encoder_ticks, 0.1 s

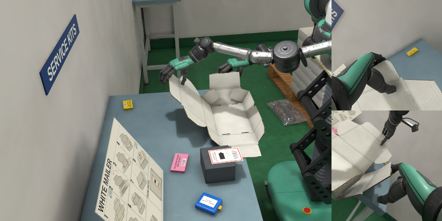R joints -7 18 -19 120 -7 -39 22, 480 -111 937, 51 11 -86, 84 17 52, 80, tips 15 -1 124, 23 95 126, 6 94 125, -10 40 66, -22 39 59. L joints 75 2 -69 43 19 -56 61, 737 32 1032, 30 4 -95, -94 -15 -30, 80, tips 15 0 124, 21 -95 126, 4 -94 125, -13 -95 121, -28 -94 107. Torso joints 352. Base. Camera 710 1475 1830, 4 -83 -55, -100 0 -7
1964,2249,1831,3415,1967,1602,2297,80,15,-1,124,23,95,126,6,94,125,-10,40,66,-22,39,59,2896,2070,1261,2535,2260,1414,2740,80,15,0,124,21,-95,126,4,-94,125,-13,-95,121,-28,-94,107,352,0,0,2048

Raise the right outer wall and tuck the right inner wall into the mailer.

1965,2249,1830,3415,1967,1602,2297,80,15,-1,124,23,95,126,6,94,125,-10,40,66,-21,39,60,2902,2071,1265,2570,2264,1369,2739,74,15,-1,124,21,-91,126,4,-89,125,-13,-90,121,-27,-96,107,352,0,0,2048
